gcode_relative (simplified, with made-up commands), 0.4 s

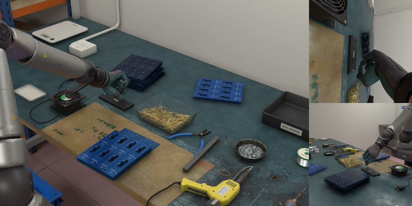R 627 200 36, 45 -46 -77, 71 71 0, 0, tips 17 40 106, 19 50 107, 6 44 69, -10 41 61, -21 40 56. Base. Camera -263 -746 821, 63 57 -53, 67 -74 -1

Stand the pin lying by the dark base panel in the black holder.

G91 G1 X0.4 Y-0.4 Z-9.7
M100 (ring) 0.1 0.9 -1.0
M100 (little) -0.2 0.0 -1.4
